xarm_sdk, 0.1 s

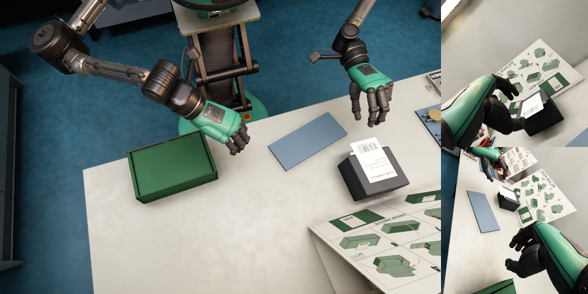R 520 -108 1005, 8 11 -99, 56 82 13, 23, tips 15 28 124, 21 65 125, 4 66 125, -13 66 121, -27 68 109. L 557 249 980, 71 -2 -70, -70 2 -71, 44, tips 15 -17 125, 24 -76 126, 6 -75 125, -10 -40 66, -21 -39 60. Base. Camera 779 -192 1565, -39 9 -92, 27 96 -2
right.set_servo_cartesian([520.0, -108.1, 1005.4, 172.5, 0.2, 145.8])
right.set_gripper_position(202)
right.move_thumb(14.8, 27.7, 124.5)
right.move_index(21.2, 65.3, 125.1)
right.move_middle(3.9, 65.8, 125.0)
right.move_ring(-12.7, 66.2, 121.3)
right.move_little(-27.4, 68.5, 109.4)
left.set_servo_cartesian([556.8, 248.6, 980.4, -134.5, 0.2, -91.5])
left.set_gripper_position(386)
left.move_thumb(15.2, -17.1, 124.6)
left.move_index(23.7, -76.4, 125.7)
left.move_middle(6.5, -75.0, 125.1)
left.move_ring(-9.7, -40.3, 66.2)
left.move_little(-21.4, -39.0, 59.7)
base.move(0.0, 0.0, 0.0)

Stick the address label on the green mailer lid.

right.set_servo_cartesian([519.9, -108.4, 1005.5, 172.5, 0.2, 145.8])
right.move_thumb(15.1, 27.3, 124.4)
right.move_index(21.2, 65.4, 125.1)
right.move_middle(3.9, 65.7, 124.8)
right.move_little(-27.4, 68.3, 109.4)
left.set_servo_cartesian([559.9, 247.9, 959.6, -129.3, 0.0, -91.4])
left.set_gripper_position(317)
left.move_thumb(15.2, -21.1, 124.6)
left.move_index(23.7, -70.7, 125.7)
left.move_middle(6.5, -70.9, 125.1)
left.move_ring(-10.5, -39.9, 66.2)
left.move_little(-20.8, -39.0, 59.9)
base.move(0.0, 0.2, 0.0)
